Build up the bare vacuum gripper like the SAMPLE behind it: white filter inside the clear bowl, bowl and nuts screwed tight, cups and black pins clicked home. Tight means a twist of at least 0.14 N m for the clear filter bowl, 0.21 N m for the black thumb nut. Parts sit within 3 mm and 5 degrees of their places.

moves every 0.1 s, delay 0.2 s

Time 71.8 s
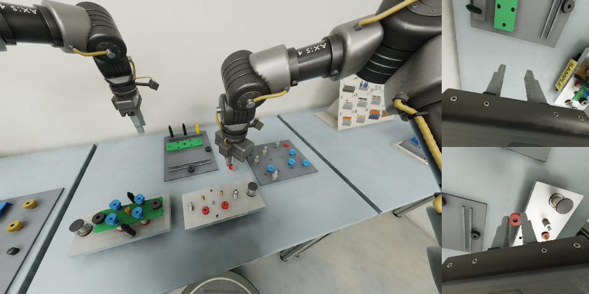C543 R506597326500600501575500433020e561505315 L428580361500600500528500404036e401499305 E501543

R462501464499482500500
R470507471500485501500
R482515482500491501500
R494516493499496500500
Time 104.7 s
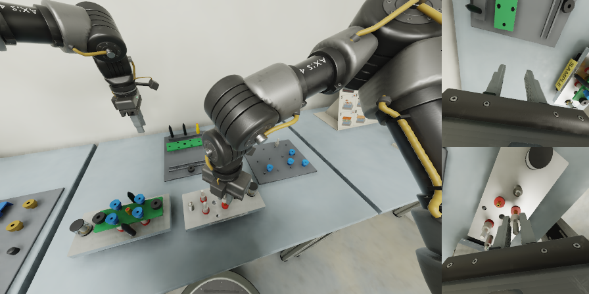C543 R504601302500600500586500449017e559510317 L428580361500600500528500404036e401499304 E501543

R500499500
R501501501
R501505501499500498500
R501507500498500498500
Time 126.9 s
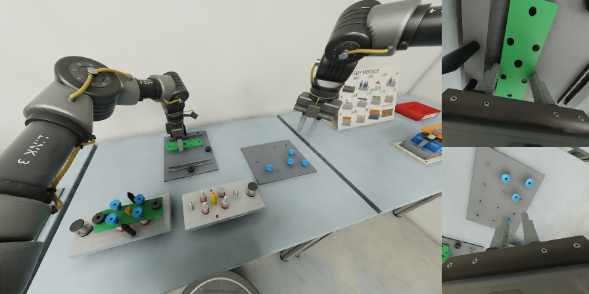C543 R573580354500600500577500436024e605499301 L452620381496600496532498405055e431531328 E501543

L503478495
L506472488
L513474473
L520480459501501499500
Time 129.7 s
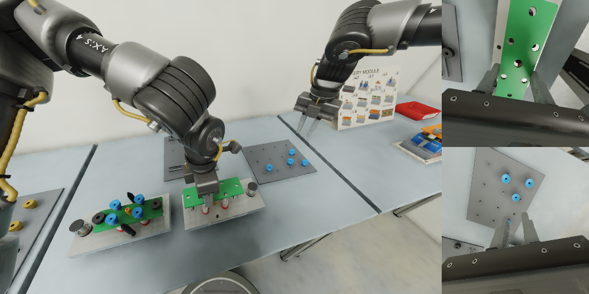C543 R573580354500600500577500436024e605499301 L491596304500600500528500404055e434502316 E501543

L500508500
L500508499
L500508499
L500508500
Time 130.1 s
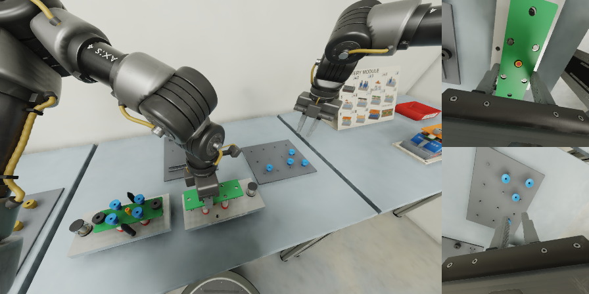C543 R573580354500600500577500436024e605499301 L491599304499600500528500404055e435505317 E501543

L500510500
L500510500
L500506500
hold
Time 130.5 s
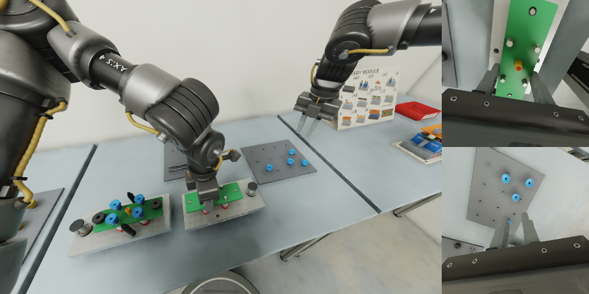C543 R573580354500600500577500436024e605499301 L491603304500600500528500404055e437508319 E501543

hold
L499501500500500499510
L499501500500500500507
L500501500500500500500
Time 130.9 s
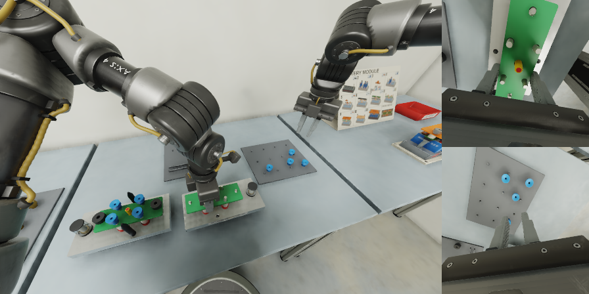C543 R573580354500600500577500436024e605499301 L491603304500600500528500404055e436508319 E501543

hold
L500497500
L500491500
L499483501
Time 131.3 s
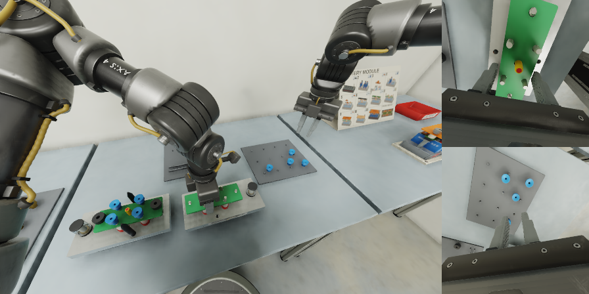C543 R573580354500600500577500436024e605499301 L491603304500600500528500404062e436508319 E501543

L499476504e492482489
L499475514500496500500e489483489
L499481530500489500500e489491494
L497490543500484500500
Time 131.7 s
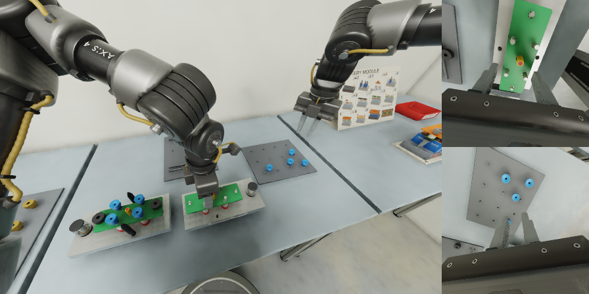C543 R573580354500600500577500436024e605499301 L490594307500600500530500404062e433502315 E501543

L497499549500482500500
L496504550500482500482
L497506550500482500500
L497506550501482500500
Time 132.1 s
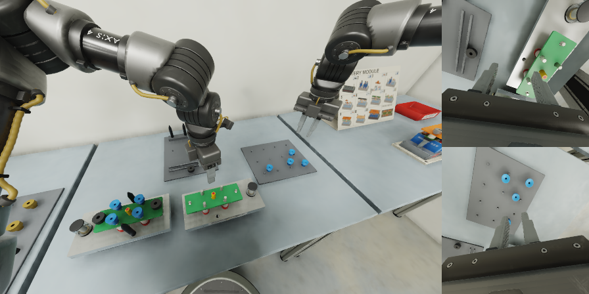C543 R573580354500600500577500436024e605499301 L489593326500600499552499415062e430504316 E501543

L497506550501482500500
L496506550501482501500
L497506550501482501500
L497508549501482500500
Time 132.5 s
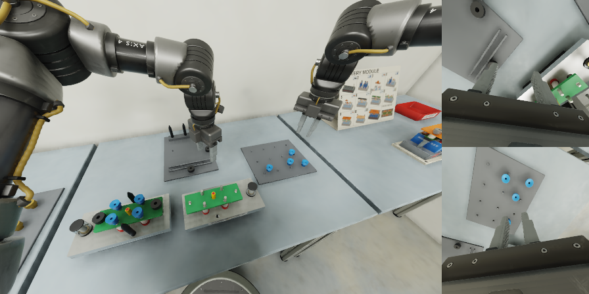C543 R573580354500600500577500436024e605499301 L488595347500600499573499431058e434510320 E501543

L497512548501482500500
L497520543501482500500
L499531534501483500500
L499535523501487501500
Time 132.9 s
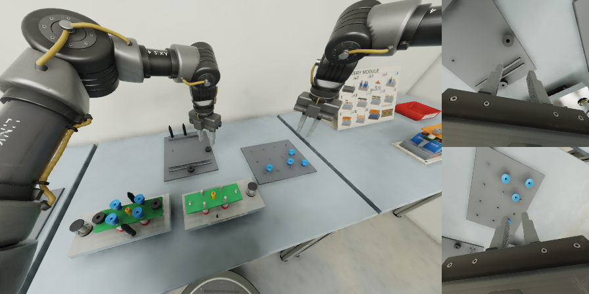C543 R573580354500600500577500436024e605499301 L486600367500600499588499453044e443518323 E501543

L500531511
L500521504501498500500
L500510500
L500503500501500500500
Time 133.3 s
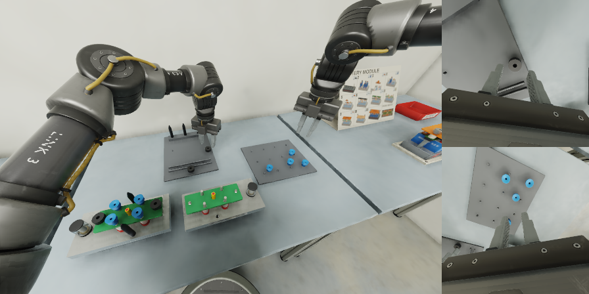C543 R573580354500600500577500436024e605499301 L486613373500600499593500464044e447528326 E501543

hold
hold
L500507500
L499514501
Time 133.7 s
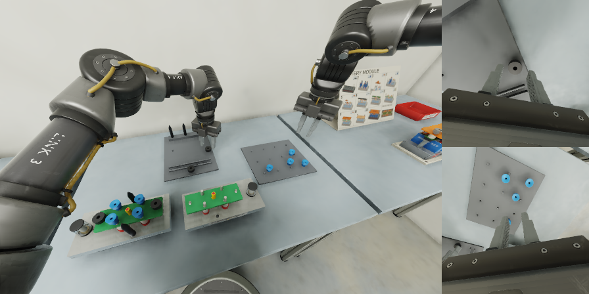C543 R573580354500600500577500436024e605499301 L486613373500600500593500464044e447528327 E501543

L499515501
L500512500
L500507499
hold
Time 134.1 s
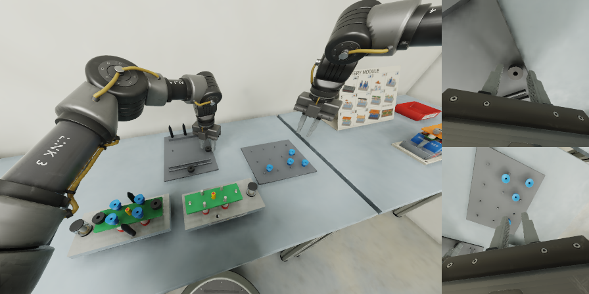C543 R573580354500600500577500436024e605499301 L486619373500600500593500464044e447532327 E501543

L500500500
hold
L500500500500500500460
L500500500500500500460
L500499500500500500460
